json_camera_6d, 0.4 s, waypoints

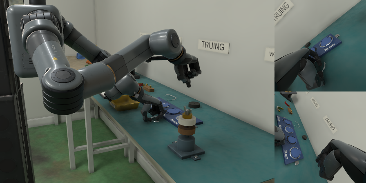R 191 -28 947, 34 88 33, 50 -47 73, 0, tips 23 43 81, 23 47 124, 6 44 75, -13 40 67. L 72 125 1131, 10 94 32, -87 24 -44, 7, tips 16 -28 108, 25 -60 109, 6 -43 75, -13 -40 67. Camera 433, -1 -96 -27
{"right": {"position": [0.191, -0.028, 0.947], "rotation": [-0.793, 0.083, 0.604, 0.505, -0.466, 0.727], "gripper": 0.000, "thumb": [0.023, 0.043, 0.081], "index": [0.023, 0.047, 0.124], "middle": [0.006, 0.044, 0.075], "ring": [-0.013, 0.040, 0.067]}, "left": {"position": [0.072, 0.125, 1.131], "rotation": [0.486, 0.236, -0.841, -0.868, 0.236, -0.436], "gripper": 0.007, "thumb": [0.016, -0.028, 0.108], "index": [0.025, -0.060, 0.109], "middle": [0.006, -0.043, 0.075], "ring": [-0.013, -0.040, 0.067]}}

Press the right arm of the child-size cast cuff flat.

{"right": {"position": [0.193, -0.027, 0.947], "rotation": [-0.794, 0.082, 0.603, 0.505, -0.465, 0.727], "gripper": 0.000, "thumb": [0.024, 0.044, 0.080], "index": [0.023, 0.047, 0.124], "middle": [0.006, 0.044, 0.075], "ring": [-0.013, 0.041, 0.066]}, "left": {"position": [0.080, 0.126, 1.136], "rotation": [0.489, 0.239, -0.839, -0.867, 0.239, -0.438], "gripper": 0.000, "thumb": [0.017, -0.036, 0.107], "index": [0.025, -0.060, 0.109], "middle": [0.006, -0.043, 0.075], "ring": [-0.013, -0.040, 0.067]}}
